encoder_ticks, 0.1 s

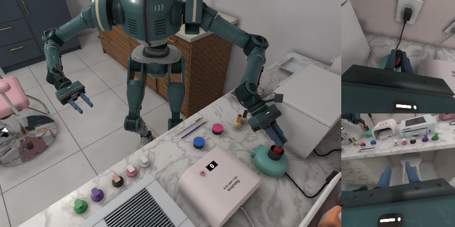R joints 9 66 -26 110 -59 30 -65, 470 -222 114, 53 77 -35, 82 -57 0, 40. L joints 53 62 -60 86 -164 64 78, 604 535 136, 64 59 -50, 67 -74 -1, 15. Torso joints 340. Camera 1078 203 714, -71 -7 -71, -9 100 -1
2154,2801,1751,3295,1378,2387,1307,40,2654,2756,1371,3023,180,2776,2940,15,340

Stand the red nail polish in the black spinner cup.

2154,2800,1751,3295,1378,2387,1306,40,2650,2754,1370,3021,177,2774,2943,9,340
